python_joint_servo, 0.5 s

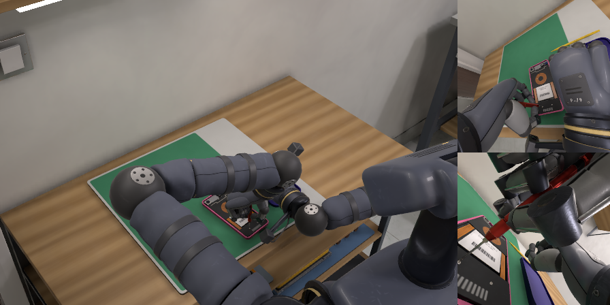R joints 64 24 -94 108 -24 -78 79, 597 5 835, 77 -5 -64, 62 31 72, 0, tips 35 65 102, 21 42 64, 5 40 64, -10 38 59, -22 38 55. L joints 104 25 -105 115 75 -94 128, 466 80 848, -13 -9 -99, -78 -61 16, 0, tips 18 -37 106, 18 -57 108, 6 -45 62, -10 -43 56, -22 -42 51. Torso joints 561. Base. Camera -283 470 1796, 69 -31 -66, -39 -92 2
right.servo_j([1.126, 0.411, -1.636, 1.888, -0.412, -1.359, 1.386])
right.gripper.move(0.000)
right.move_thumb(0.035, 0.065, 0.102)
right.move_index(0.021, 0.042, 0.064)
right.move_middle(0.005, 0.040, 0.064)
right.move_ring(-0.010, 0.038, 0.059)
right.move_little(-0.022, 0.038, 0.055)
left.servo_j([1.808, 0.435, -1.838, 2.015, 1.310, -1.633, 2.230])
left.gripper.move(0.000)
left.move_thumb(0.018, -0.037, 0.106)
left.move_index(0.018, -0.057, 0.108)
left.move_middle(0.006, -0.045, 0.062)
left.move_ring(-0.010, -0.043, 0.056)
left.move_little(-0.022, -0.042, 0.051)
torso.move(0.561)
base.move(0.000, 0.000, 0.000)

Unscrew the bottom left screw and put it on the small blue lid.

right.servo_j([1.127, 0.411, -1.635, 1.888, -0.410, -1.359, 1.385])
right.move_thumb(0.034, 0.065, 0.102)
right.move_index(0.021, 0.042, 0.065)
right.move_little(-0.022, 0.037, 0.055)
left.servo_j([1.799, 0.379, -1.829, 1.940, 1.418, -1.721, 2.472])
left.move_thumb(0.019, -0.044, 0.103)
left.move_index(0.019, -0.052, 0.105)
left.move_ring(-0.010, -0.043, 0.057)
left.move_little(-0.021, -0.042, 0.051)
torso.move(0.560)
